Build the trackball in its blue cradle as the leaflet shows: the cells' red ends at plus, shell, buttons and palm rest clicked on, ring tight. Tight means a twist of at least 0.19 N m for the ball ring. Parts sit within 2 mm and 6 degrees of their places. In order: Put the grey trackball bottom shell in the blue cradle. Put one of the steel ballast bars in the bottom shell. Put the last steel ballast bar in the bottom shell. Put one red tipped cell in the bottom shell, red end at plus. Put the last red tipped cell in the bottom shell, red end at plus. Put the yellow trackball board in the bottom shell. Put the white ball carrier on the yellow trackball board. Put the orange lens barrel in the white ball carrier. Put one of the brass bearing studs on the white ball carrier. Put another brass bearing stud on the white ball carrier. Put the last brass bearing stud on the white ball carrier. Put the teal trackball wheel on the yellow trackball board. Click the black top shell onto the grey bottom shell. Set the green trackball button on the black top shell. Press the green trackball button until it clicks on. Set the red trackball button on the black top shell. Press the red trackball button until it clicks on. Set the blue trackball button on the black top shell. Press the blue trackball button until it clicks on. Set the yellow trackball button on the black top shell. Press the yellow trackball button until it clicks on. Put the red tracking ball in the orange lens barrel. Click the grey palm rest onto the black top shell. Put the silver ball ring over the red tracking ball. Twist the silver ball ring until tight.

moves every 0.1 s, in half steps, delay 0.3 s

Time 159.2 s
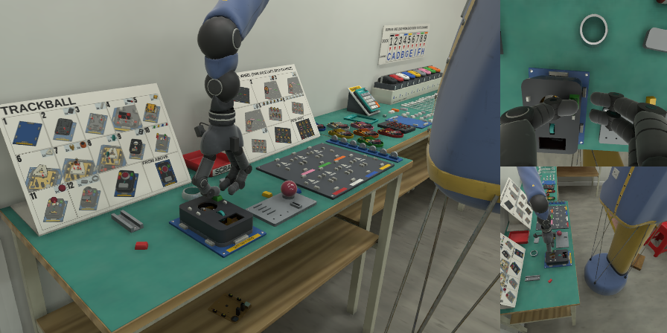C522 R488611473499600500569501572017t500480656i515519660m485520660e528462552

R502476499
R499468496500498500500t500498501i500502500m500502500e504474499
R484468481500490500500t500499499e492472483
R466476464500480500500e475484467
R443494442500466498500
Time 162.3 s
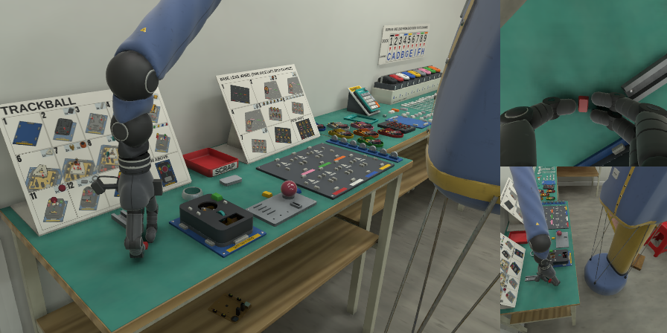C522 R448624434499600500493500600022t500477659i515521660m485522660e499469504

Ri500495500m500495500
Rt500499499i500500499m500499499
Rt500501497i500499498m500498498
Rt500504497i500497498m500497498
Rt500505497i500496498m500496498
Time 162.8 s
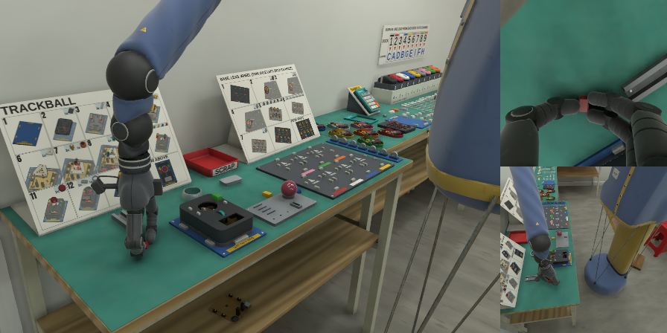C522 R448624434499600500493500600010t500483660i515515661m485516661e499469504

hold
Rt500505497i500495498m500495498
Rt500505498
hold
R501496496
R501488496
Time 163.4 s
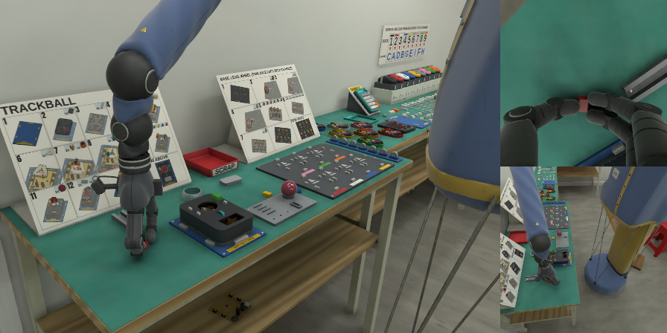C522 R448624434499600500493500600010t500483658i515515660m485515660e499469504

R502478499500502500500
R511468505500508500500
R524460512500518500500
R546452522500538500500
R566450533500554498500e532480570
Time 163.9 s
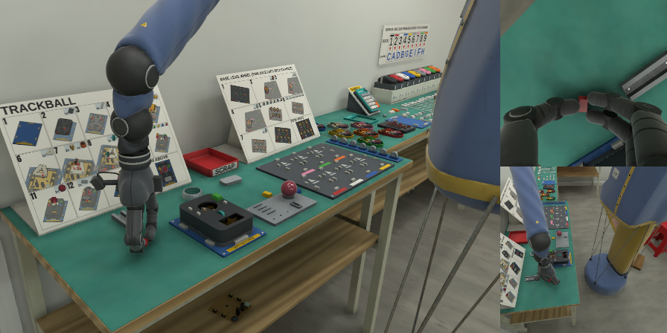C522 R449621434499600500494500600010t500483658i515515660m485515660e499468505

R580454541500566498500e536486575
R582462544500570498500e541494581
R574476540500564498500e537504572
R560490532500552498500
R539504518500534498500
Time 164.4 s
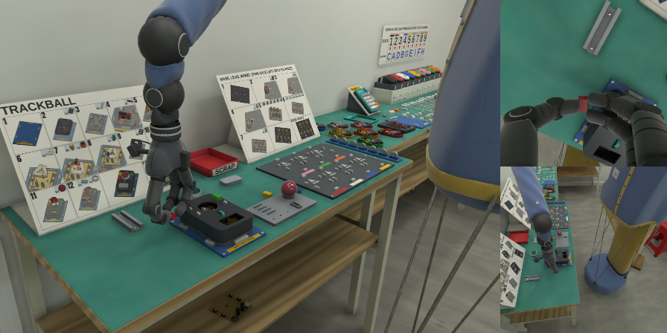C522 R465609443499600500540501592010t500483658i515515660m485515660e507462520

R524512510500520498500
R512510503
R504502499502502499500
hold
hold
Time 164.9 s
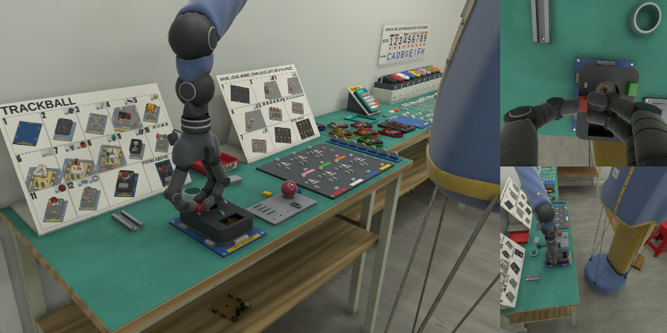C522 R477609450499600500570501572010t500483658i515515660m485515660e514465534

R503502497500502500500
R502508499
R500510498
R500510498
R501506496
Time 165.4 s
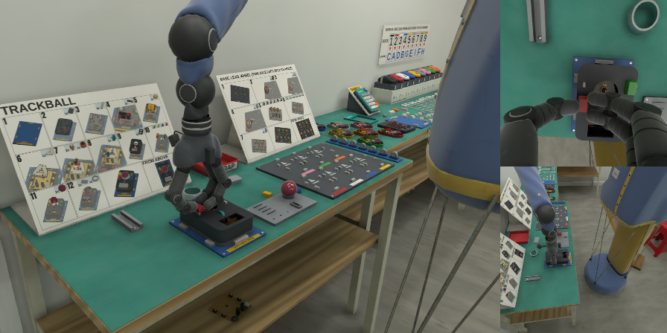C522 R477610450499600501571500571010t500483658i515515660m485515660e514465533

hold
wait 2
Rt500503499i500498499m500498499
Rt500499500i500499500m500499500
Rt500498500i500502500m500502500
R500498498500502500500t500497500i500503500m500503500
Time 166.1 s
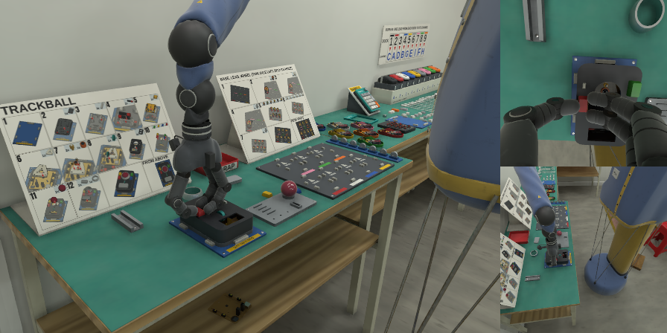C522 R477612450499600500571500571010t500483659i515515660m485515660e513467533

Rt500497500i500504500m500504500
R500498498500500500500t500498500
Rm500502500
Ri500501500
hold
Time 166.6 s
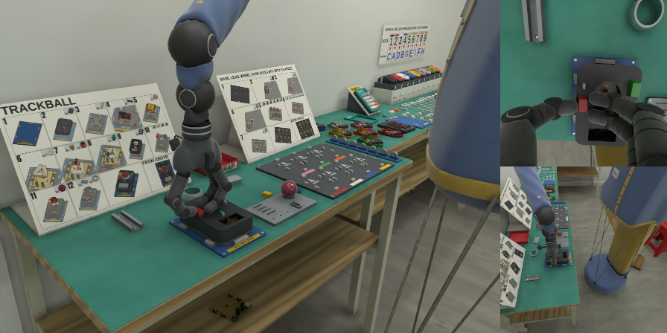C522 R477612450499600500571500570017t500479659i515519660m485519660e513467533

hold
R500496498
hold
R503490497
R503482497
R507482504
R518492517
R520506518
